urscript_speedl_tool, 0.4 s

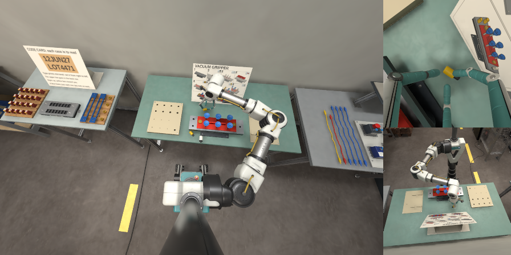R 107 891 519, -12 99 2, 92 11 39, 30, tips 0 -23 199, 17 10 199, -18 10 198. Base. Camera 954, 0 93 36, 100 0 0

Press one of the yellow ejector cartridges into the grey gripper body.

speedl(in_tool([0.004, -0.007, 0.002, -0.18, -0.11, -0.66]), a=5)
rq_move(199)
set_thumb([0.000, 0.000, 0.000])
set_index([0.004, 0.003, 0.000])
set_middle([-0.002, 0.001, 0.001])
set_base([0.000, 0.000, 0.000])
